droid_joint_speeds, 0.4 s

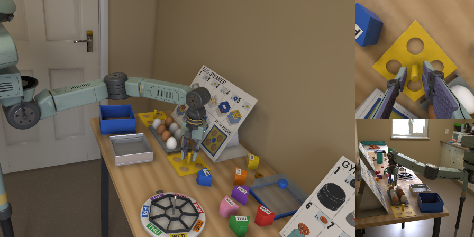R joints 0 98 84 68 84 98 76, 745 -350 40, 0 0 -100, -57 82 0, 30. Torso joints 618. Base. Camera 78 -1104 716, 55 70 -46, 82 -57 11

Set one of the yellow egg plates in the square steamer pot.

[0.00, 0.00, 0.00, 0.00, 0.00, 0.00, 0.00, 0.93, 0.000, 0.000, 0.000, 0.000]
